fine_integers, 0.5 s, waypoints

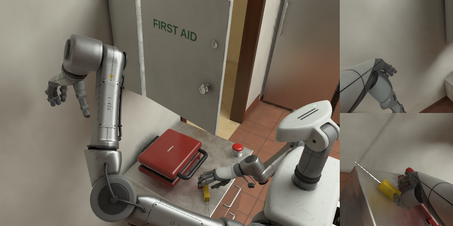R 412 -236 938, 31 8 -95, 78 55 30, 52, tips 21 61 127, 26 130 127, 7 127 133, -13 126 127. L 698 238 1594, 0 0 -100, -100 0 0, 104, tips 9 10 133, 25 -112 135, 6 -113 135, -11 -113 131. Camera 57 670 2098, 45 -66 -60, -83 -56 0
41179,-23568,93812,13459,25449,3192,5162,2092,6097,12675,2647,13010,12668,662,12746,13312,-1337,12596,12739,69806,23785,159352,22205,-22194,-39,10370,877,988,13310,2491,-11248,13484,647,-11252,13532,-1140,-11329,13127

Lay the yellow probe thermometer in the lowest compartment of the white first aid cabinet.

40980,-22050,90909,13443,25457,3196,5192,2058,6095,12674,2664,13171,12565,660,12755,13310,-1340,12605,12736,69720,23839,159398,22207,-22195,-8,10370,877,988,13310,2491,-11248,13484,647,-11252,13532,-1140,-11329,13127
